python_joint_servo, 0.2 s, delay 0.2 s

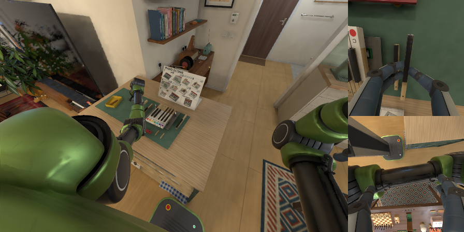R joints -3 76 130 -2 114 1, 270 -205 1447, 0 0 -100, 100 0 0, 126, tips 0 -75 146, 12 74 147, -12 74 147. L joints 37 45 59 -29 -81 -129, 591 665 983, 1 -6 -100, 0 100 -6, 6, tips 0 12 145, 12 -11 147, -12 -11 146. Torso joints 659. Base. Head 30 48. Camera 103 42 1663, 58 33 -75, 50 -87 0
right.servo_j([-0.052, 1.326, 2.272, -0.036, 1.989, 0.025])
right.gripper.move(0.126)
right.move_thumb(0.000, -0.075, 0.146)
right.move_index(0.012, 0.074, 0.147)
right.move_middle(-0.012, 0.074, 0.147)
left.servo_j([0.650, 0.794, 1.026, -0.499, -1.410, -2.243])
left.gripper.move(0.006)
left.move_thumb(0.000, 0.012, 0.145)
left.move_index(0.012, -0.011, 0.147)
left.move_middle(-0.012, -0.011, 0.146)
torso.move(0.659)
base.move(0.000, 0.000, 0.000)
head.move(0.523, 0.838)

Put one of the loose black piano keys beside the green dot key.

left.servo_j([0.507, 0.715, 1.235, -0.557, -1.605, -2.195])
left.gripper.move(0.000)
left.move_thumb(0.000, 0.000, 0.140)
left.move_index(0.012, 0.000, 0.143)
left.move_middle(-0.012, -0.002, 0.143)
